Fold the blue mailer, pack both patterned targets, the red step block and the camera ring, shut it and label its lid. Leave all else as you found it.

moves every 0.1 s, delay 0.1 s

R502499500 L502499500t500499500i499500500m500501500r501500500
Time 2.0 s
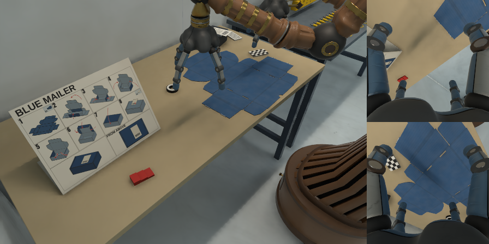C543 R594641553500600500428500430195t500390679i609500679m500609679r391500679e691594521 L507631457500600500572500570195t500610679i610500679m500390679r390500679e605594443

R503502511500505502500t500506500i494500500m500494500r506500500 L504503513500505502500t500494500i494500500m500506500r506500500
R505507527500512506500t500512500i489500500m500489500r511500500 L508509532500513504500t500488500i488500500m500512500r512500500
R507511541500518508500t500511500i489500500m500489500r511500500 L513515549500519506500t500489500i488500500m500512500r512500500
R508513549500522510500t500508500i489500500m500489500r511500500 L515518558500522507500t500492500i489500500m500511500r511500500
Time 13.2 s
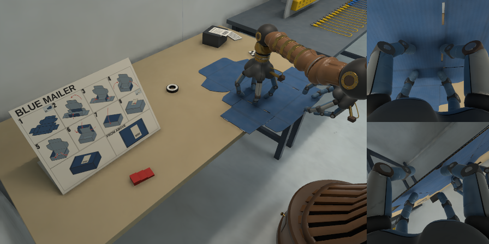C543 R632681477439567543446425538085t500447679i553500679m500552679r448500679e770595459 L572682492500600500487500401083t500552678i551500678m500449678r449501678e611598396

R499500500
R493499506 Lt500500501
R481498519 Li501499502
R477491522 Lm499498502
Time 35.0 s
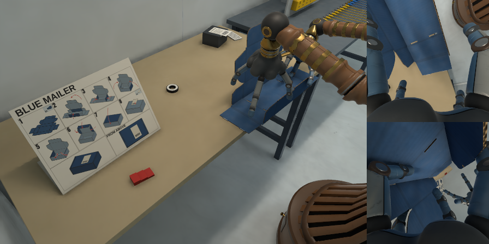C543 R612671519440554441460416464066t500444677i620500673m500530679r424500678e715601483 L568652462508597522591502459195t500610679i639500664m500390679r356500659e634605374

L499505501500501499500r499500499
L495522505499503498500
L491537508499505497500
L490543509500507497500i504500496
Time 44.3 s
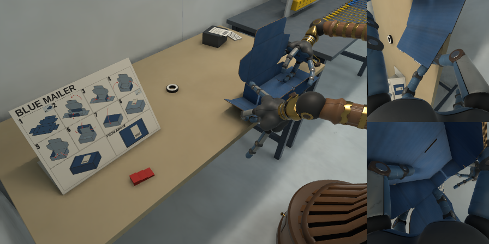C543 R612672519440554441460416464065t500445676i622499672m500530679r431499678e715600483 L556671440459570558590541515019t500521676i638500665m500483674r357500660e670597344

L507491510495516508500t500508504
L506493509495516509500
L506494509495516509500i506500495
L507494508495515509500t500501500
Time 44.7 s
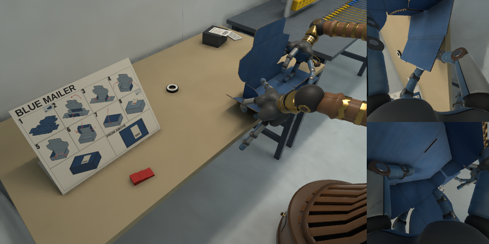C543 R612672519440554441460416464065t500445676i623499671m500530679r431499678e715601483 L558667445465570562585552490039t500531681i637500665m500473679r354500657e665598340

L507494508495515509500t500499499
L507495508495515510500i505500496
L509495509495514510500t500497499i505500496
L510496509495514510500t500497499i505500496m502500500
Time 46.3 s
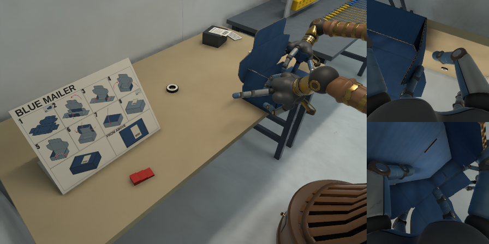C543 R612672519440554441460416463065t500445676i622499672m500530679r431499678e715601483 L576661460468571563500566425035t500528679i646500657m501473678r354500657e654597329

L516498518490506514500m500499501
L513501518488505512500
L510503516486505510500
L507506513485507508500m503495502
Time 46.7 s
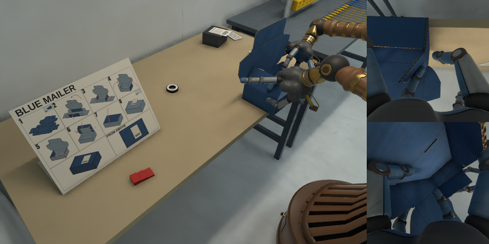C543 R612672519440554441460416463065t500445676i622499672m500530679r431499678e715601483 L581661467459574554481551416031t500528679i646500657m497477677r354500657e654598334

L505509510486510506500m505492503
L503512507487512504500m506490504
L502515505487512501500m507489505
L500521502486511497500m507490505
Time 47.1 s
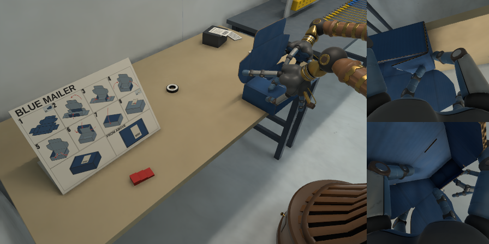C543 R612672519440554441460416463065t500445676i622499672m500530679r431499678e715601483 L583664470460580544464531412033t500528679i646500657m498475677r354500657e649601341

L498527501485509494500m505493503
L498531500486507493500
L498531498488505493500m502501500r498500498
L498519498492502495500m501504499
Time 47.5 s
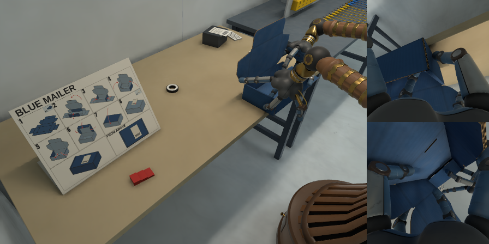C543 R612672519440554441460416463065t500445676i622499672m500530679r431500678e715601482 L583677470471590532454516413044t500528679i646500657m503464682r353500657e644604351

L499506499m500506498r501500500
Lm499506498
Lm499507497r501500501
L500500499t500496500m498506498
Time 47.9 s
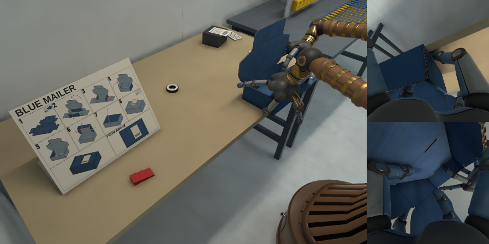C543 R612672519440554441460416463065t500445676i622499672m500530679r431500678e715601482 L582680470475593528454513412042t500528679i646500657m502467681r354500657e642604356

L500501498500502500500t500494500
L500501497499503501500t500494499m498505498
L499501496499504501500t500494499
L499501496499504501500t500495500
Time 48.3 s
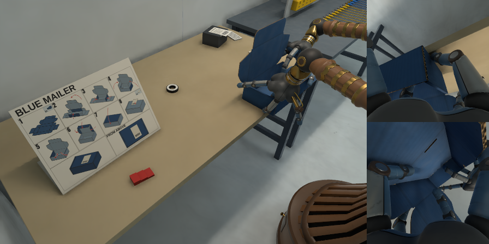C543 R612672519440554441460416463065t500445676i622499672m500530679r432500678e715601482 L582681470475593528451512414034t500522679i646500657m500468681r354500657e642604355

L500500497499504502500t500496500
L500500497499504501500t500495500
L499500497500502499500t500495500
L499500498502501498500t500497500
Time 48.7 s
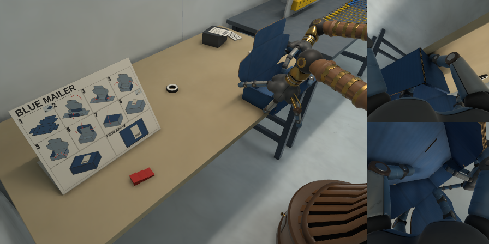C543 R612672519440554441460416463065t500445676i622499672m500530679r432500678e715601482 L582681469475593528446510417029t500517679i646500657m499468680r354500657e642604354

L498500498504501497500t500492495i497500503m501518492r503500503
L498500499504501496500t500484489i493500506m501532483r507500506
L499500499504501496500t500478484i492500506m500542474r507500506
L499499499504500496500i492500506r508500506
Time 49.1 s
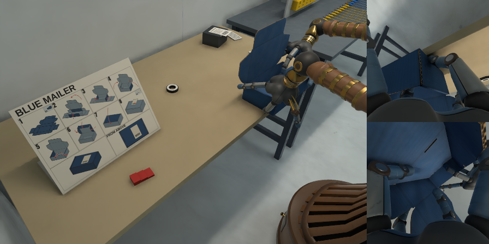C543 R612672519440554441460416463065t500445676i622499672m500530679r432500678e715601482 L582681468481592533445517418023t500513677i641500661m500470680r358500661e642604353

L499498499504500495500i492500506r508500506
L500498499504500496500i492500505m502533479r508500506
L501498501503501498500i492500505m502521487r508500505
L501499501502500499500t500483489i492500505r508500505
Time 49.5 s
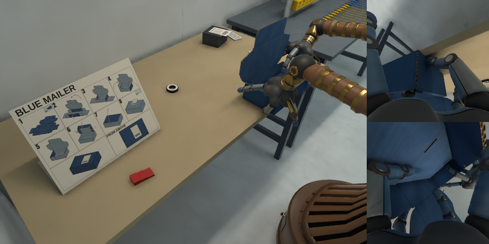C543 R612672519440554441460416463065t500445676i622498671m500530679r432500678e715601483 L581681468486592537446525419005t500508674i631500669m499484674r367500668e643604352

Li492500505r508500505
Li491500505m501522486r508500505
Lt500487491i495500503m501517489r505500502
L502499502500500501500t500496497i502500499m500506496r498500499
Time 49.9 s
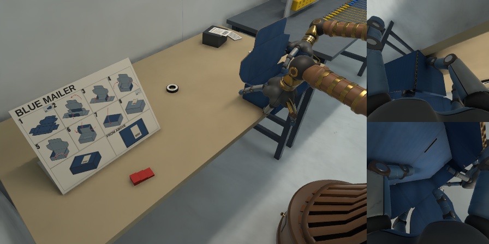C543 R612672519440554441460416463065t500445676i622498672m500530679r432500678e715601483 L581681468486591538446526420005t500508674i621500674m499483675r377500674e643604352

L503500502499500501500t500501500i506500497m500499500r494500497
L503501502499500501500t500501500r495500497
L503502502499500502500t500501499m500498500
L503502502499500502500t500501499m500498500
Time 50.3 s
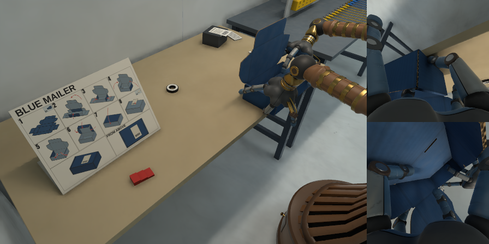C543 R612672519440554441460416463065t500445676i622499672m500530679r432500678e715601483 L581682468485592537446523419010t500511676i626500672m499482675r373500672e643604352

L503501502499500501500t500507500i504500497m500493501r496500497
L503500501499500501500t500513502i511500492m500492503r489500493
L502498501t500516503i514500490m501494503r486500490
L501492500500498500500t500510503i512500491r487500491
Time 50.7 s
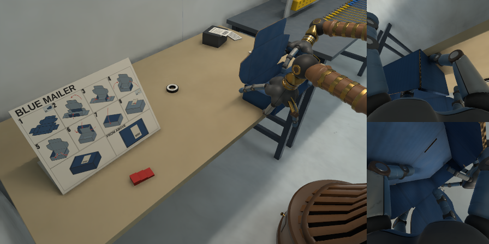C543 R612672519440554441460416463065t500445676i622499672m500530679r432500678e715601483 L582682468483592535445521419026t500521676i633500667m499475677r366500667e643604352

L501485500500497499500t500507502i508500494m501499501r491500493
L500472500500495499500t500501501i506500495m500499501
L499461499501493498500t500499500r498500498
L498462496502493495500t500498500r498500498
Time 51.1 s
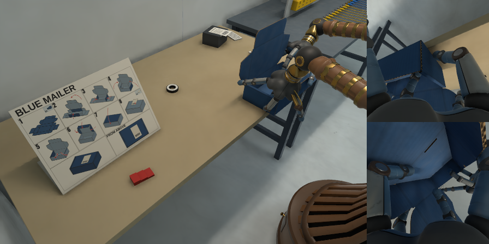C543 R612672519440554441460416463065t500445676i622499672m500530679r432500678e715601483 L582672468482592535451522416037t500530679i644500659m500473678r356500659e643604352

L495469494504494493500r498499498
L491483491505495490500r497499498
L489496488506497489500i501500500
L493507491505499492500
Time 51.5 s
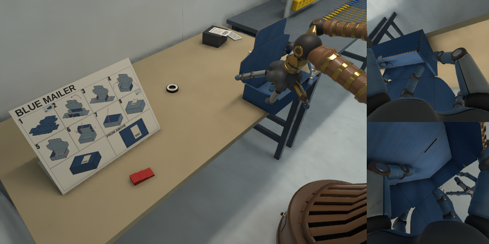C543 R612672519440554441460416463065t500445676i622499672m500530679r432500678e715601483 L580662465490592539462533413035t500528679i645500658m500473679r353500657e644604351

L498514496r501500501
L500516499
L500515500
L500514498
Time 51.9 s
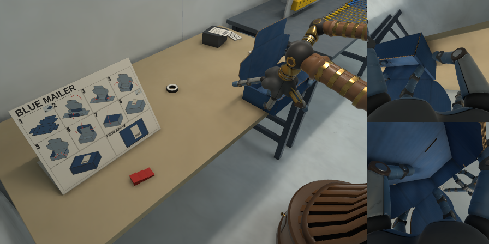C543 R612672519440554441460416463065t500445676i622499672m500530679r432500678e715601483 L579666464495590543464538415036t500528679i646500657m499472678r354500658e645603351

hold
Lm502501502
hold
R501505497 L499509499t500505500m502496503
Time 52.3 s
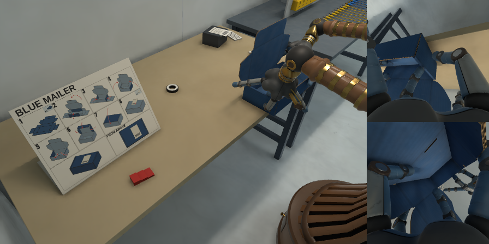C543 R612672519440554441460416463065t500445676i622499672m500530679r432499678e715600483 L579667464495589544464540416037t500528679i646500657m499471677r354500658e645603350

R502501498 L500503499t500510500m503489503
R504495500 L501496499495499502500t500515500m503481503
R512491507t500495503i506503498 L504485501492500506500t500517500m502474501
R520487516t500499502 L507476501490500510500t500517500m500478499
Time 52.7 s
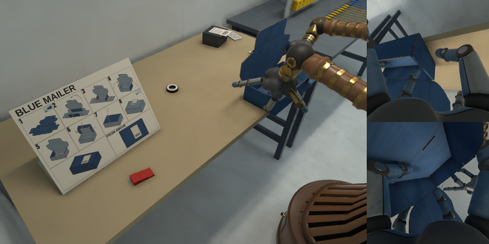C543 R613670519440554441460416464072t500438678i621498672m500530679r433498678e715601482 L579666464493591541464536414063t500541679i646500658m501458680r354500658e645604350

R525483522t500506501 L509481501487499513500t500517500m499484499
R526480523499501500500t500504500i501500500 L509492502486499514500t500517500m499487499
R526479521498505497500t500501499i499499500 L509504503486500514500t500517500m499486500
R525481516497510493500 L508513502488500513500t500517500m499484500
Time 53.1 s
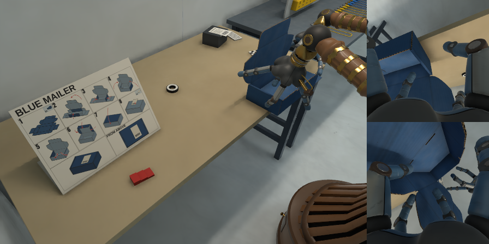C543 R623662529439554442459416465069t500441680i628501670m500530679r440500678e718601483 L582660464475594524459512409107t500563679i646500658m501436679r354500658e643604353

R519487505495518488500 L504515501493500508500t500517500m500483500
R514492495493524485500 L502515499t500517500m500482500
R511495490492527483500 L501515498t500518500m500482500
R510495491492528482500 L500516498500500500500
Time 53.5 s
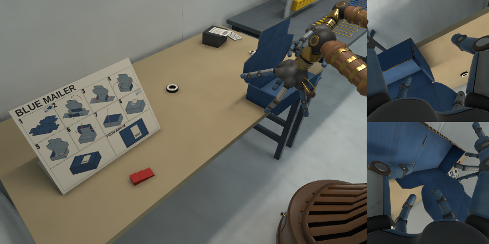C543 R631658532434561456436424488070t500440679i627500670m500530679r440500678e720604470 L583667465466593515459500409151t500585679i646500658m500415679r354500658e642604356

R510495492492528483500 L500516499
R510496492492527483500 L500515500
R508496492492527483500 L500515499
R506495492492527483500 L500514499
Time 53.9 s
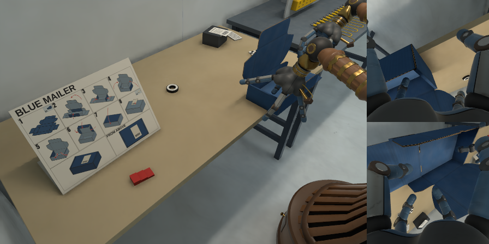C543 R636656529438575475422444527070t500440679i627500670m500530679r440500678e719605452 L583674465466593515459499409169t500595679i646500658m500406679r354500658e642604356

R503495492493524484500 L501512499
R501496493494521486500 L501509499
R498497494495519488500e495499492 L501508499
R496497493495518488500 L500508499
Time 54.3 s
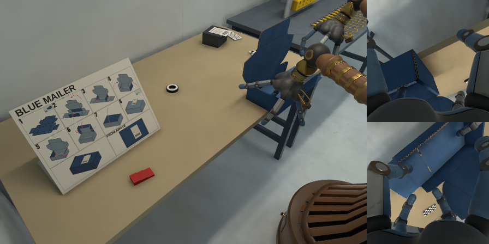C543 R638655527450586487428466560070t500440679i627500670m500530679r440500678e718605443 L583679464466593515459499409169t500595679i646500658m500406679r354500658e642604356

R495496494495519488500 L500508500
R494497494495519488500 L500507500
R493497494495518488500 L501507499
R493496494495518488500 L501508498m500499500
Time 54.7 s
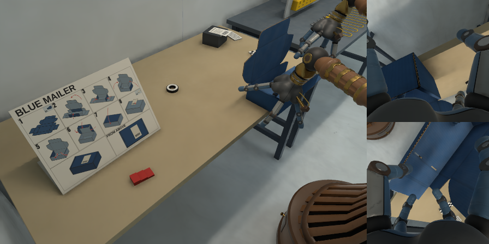C543 R635654525464593493444484581070t500440679i627500670m500530679r440500678e717605442 L583682465466593515459500409169t500595679i646500658m500406679r354500658e642604357

R494497495495518489500 L500510499
R494497496496516490500 L500511499m502498500
R496498498497509494500 Lm503498500
R499500499 L500509498
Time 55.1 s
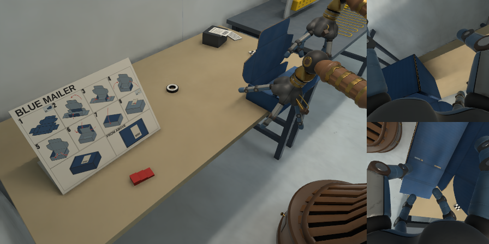C543 R633652523477597494464497593070t500440679i627500670m500530679r440500678e717605450 L583683465467593519458504409168t500595679i646500658m497407678r354500658e642604355

L500508499m504497501
R501499499500500500500 Lm505497501
hold
Lm506497501
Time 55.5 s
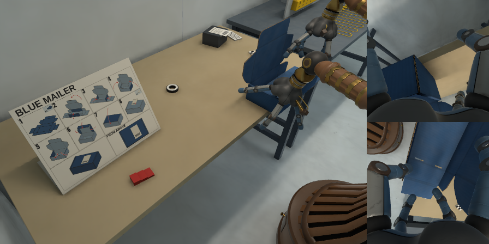C543 R633652522478597494465498594070t500440679i627500670m500530679r440500678e717605451 L583683465468592520458505409169t500595679i646500658m498406678r354500658e642604354

hold
Lm506496502
R501500501
R501501501 Lm506496501
hold
Lm507495500
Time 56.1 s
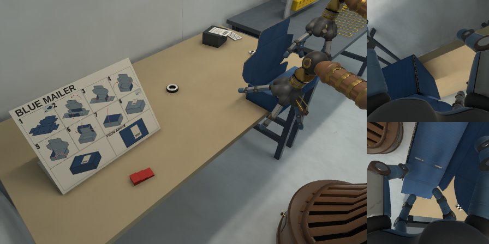C543 R633653523478597494465498594070t500440679i627500670m500530679r440500678e717605451 L583683465468592521458506409169t500595679i646500658m499406679r354500658e642604354

hold
hold
Rt500498501i501500500m500504502r496500501
Rt500486503i506500497m500523506r480500503
Rt500472504i509500495m500551507r450500500 Lm507496499
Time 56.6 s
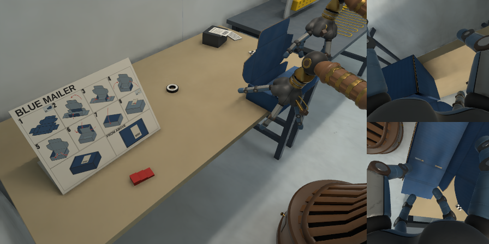C543 R633653523478597494465498594074t500438680i628500670m500532680r438500678e717605451 L582683465468592521458506409170t500595679i646500658m499405679r354500658e642604354

Rt500462501i512500492m500566500r431500487
Rt500467497i509500494m500557493r440500479 Lm508496499
Rt500480496i507500495m500533492r471500486
Rt500490497i505500496r485500489
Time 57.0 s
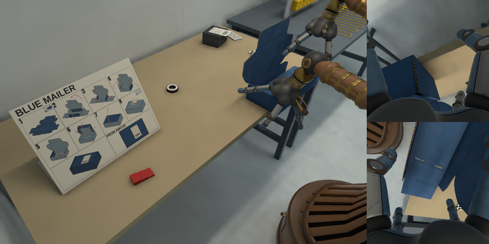C543 R633653523478597494465498594186t500396681i640500662m500602682r365500666e717605451 L582683465468592520459505409170t500595679i646500658m499405678r354500658e642604354

Ri505500496r491500493
hold
hold
R501518505498498500500t500501500 Lm508496501
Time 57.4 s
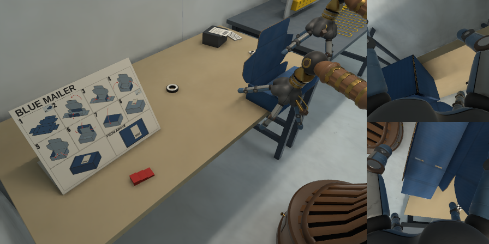C543 R633653523478597494465498594195t500390679i645500658m500609679r354500657e717605451 L582683465468592520459505409170t500595679i646500658m500405678r354500658e642604355

R502537511497495500500t500501500
R502544513497492499500 Lm508497501
R501540511498490500500
R500526506500487501500
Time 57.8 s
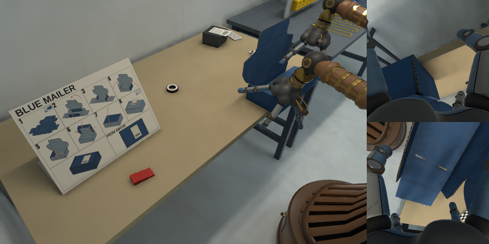C543 R633668527480597488457503590195t500391679i646500658m500609679r354500657e717605457 L582683465468592520459506409170t500595679i646500658m500405679r354500658e642604354

R499511502502484502500
R498504498504483503500
R497502498504485503500
R498501499502491502500 Lm508496499
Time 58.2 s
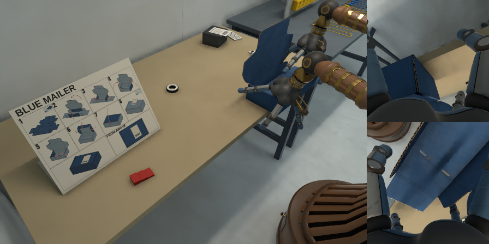C543 R633673527480597486436498577195t500390679i646500658m500609679r354500657e717605461 L582683465468592520459506409170t500595679i646500658m500405679r354500658e642604354

hold
hold
hold
R500500499t500503500m500497500 Lm508497500
R500500498t500509500m500491500
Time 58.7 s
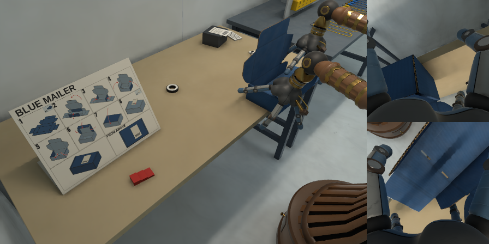C543 R632674527480597486432497574195t500391679i646500658m500609679r354500657e717605461 L582683465468592520459505409170t500595679i646500658m500405678r354500658e642604354

R499500498t500512500m500488500
Rt500511500m500489500
R499500499t500507500m500489500
R499500498t500505500m500489500
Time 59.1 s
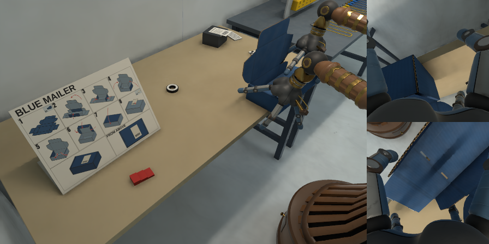C543 R632674527480597486432497574171t500405679i646500658m500595679r354500657e717605461 L582683465468592520459505409170t500595679i646500658m500405678r354500658e642604355

R499499498t500505500m500489500 Lm508497501
R499499498t500506500m500489500
Rt500508500m500502500
R499500498t500498500i500500501m501498500r501500501
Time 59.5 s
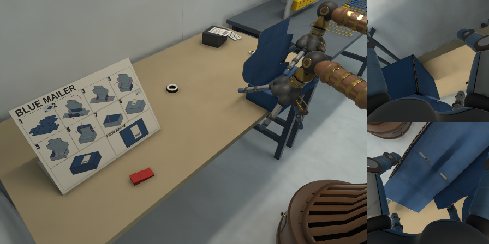C543 R631674526480597486433497574153t500411679i646500658m499584679r354500657e717605461 L582683465468592520459505409170t500595679i646500658m500405679r354500658e642604354

Rt500499501i495500504m501493501r503500503
R499500498t500502501i493500506m501484500r508500506 Lm508497500
R498500498t500505501i490500509m501488500r509500508
Rt500511500i493500505m501487499r508500506
